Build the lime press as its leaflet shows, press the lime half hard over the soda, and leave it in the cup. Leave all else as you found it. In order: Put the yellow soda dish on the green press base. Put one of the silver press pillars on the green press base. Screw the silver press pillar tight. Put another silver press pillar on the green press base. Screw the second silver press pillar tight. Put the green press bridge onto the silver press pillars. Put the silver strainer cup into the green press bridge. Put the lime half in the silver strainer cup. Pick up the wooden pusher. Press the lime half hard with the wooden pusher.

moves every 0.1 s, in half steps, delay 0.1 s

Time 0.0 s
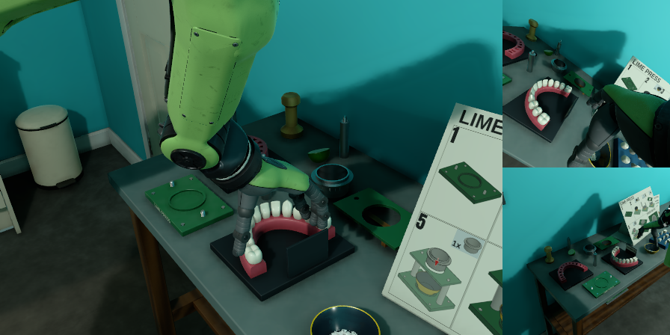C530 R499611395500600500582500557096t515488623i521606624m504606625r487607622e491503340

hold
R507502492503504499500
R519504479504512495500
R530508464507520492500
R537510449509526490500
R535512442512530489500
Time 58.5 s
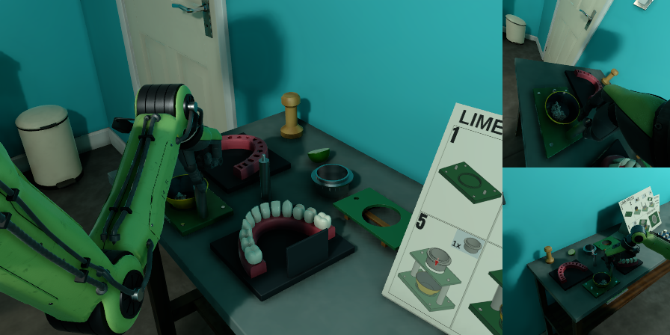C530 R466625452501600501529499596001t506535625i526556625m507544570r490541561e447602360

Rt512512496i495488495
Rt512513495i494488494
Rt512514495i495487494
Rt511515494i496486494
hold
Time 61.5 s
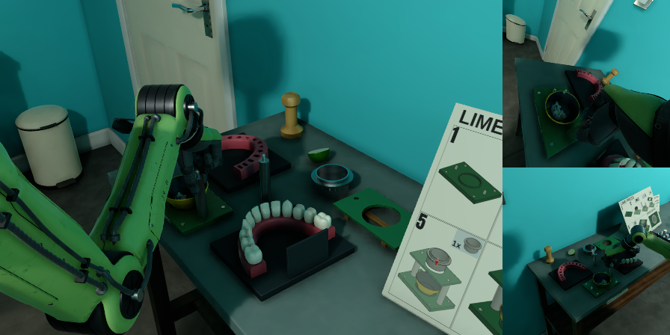C530 R466625452501600501529499596011t517528625i515563625m507544570r490541561e447602360

Rt486505500i513495500
Rt489507499i510493499
Rt497509499i503492499
Rt506512498i496488497
Rt511514498i492485496
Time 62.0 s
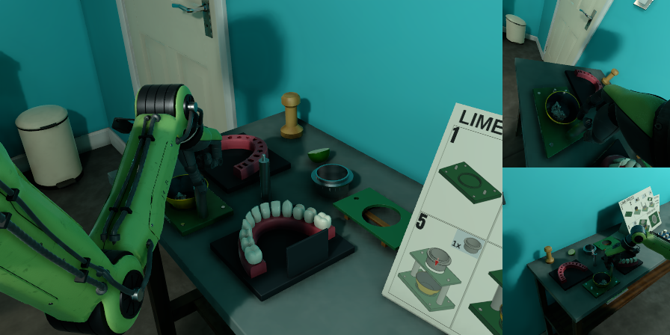C530 R466625452501600501529499596003t502533624i530558625m507544570r490541561e447602360

Rt513509499i494489496
hold
R500502500t513509498i495489495
Rt513510497i494489495
Rt513511496i494488494
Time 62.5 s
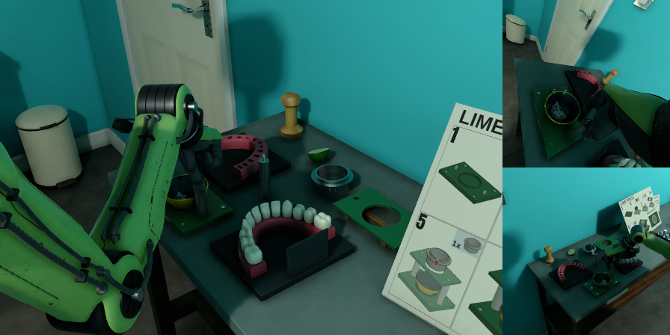C530 R466625452501600501529499596000t506535625i526556625m507544570r490541561e448602360

Rt512513495i494488494
Rt512515495
Ri497486495
hold
Rt504500499i497501500
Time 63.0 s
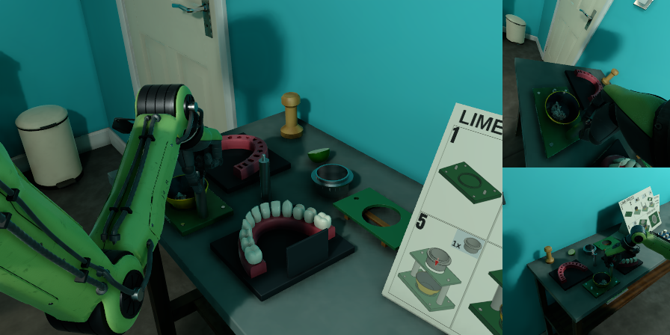C530 R466625452501600501529499596006t513531625i519559625m507544570r490541561e448602360

Rt503497499i497504499
Rt503496499i498505499
Rt499497500i502504500
Rt492500500i508501500
Rt486504500i512496500
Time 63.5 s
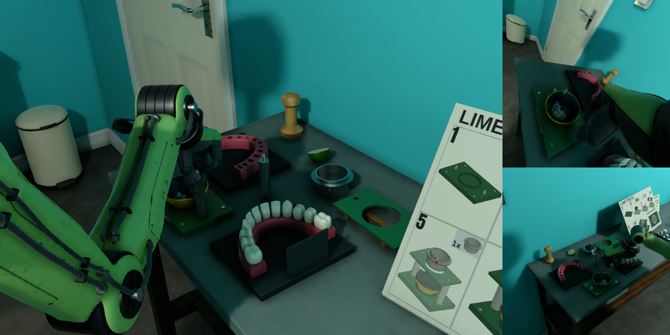C530 R466625452501600501529499596012t517527624i516564625m507544570r490541561e447602360

Rt486507500i512494500
Rt494508500i506493500
Rt503511499i498490498
Rt510514498i493486496
Rt511513497i493486495
